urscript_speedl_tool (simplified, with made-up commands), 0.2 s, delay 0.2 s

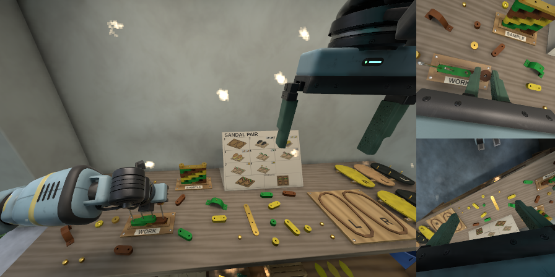R 178 96 191, 0 100 0, -99 0 16, 110. L -177 410 355, 3 84 55, 99 -8 7, 20. Base. Camera 548, 0 43 90, 100 0 0

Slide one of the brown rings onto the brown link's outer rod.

right: speedl(in_tool([0.000, 0.000, 0.000, 0.00, 0.00, 0.00]), a=5)
right: rq_move(0)
left: speedl(in_tool([-0.010, 0.006, 0.005, 0.07, 0.11, 0.04]), a=5)
left: rq_move(254)
set_base([0.000, 0.000, 0.00])
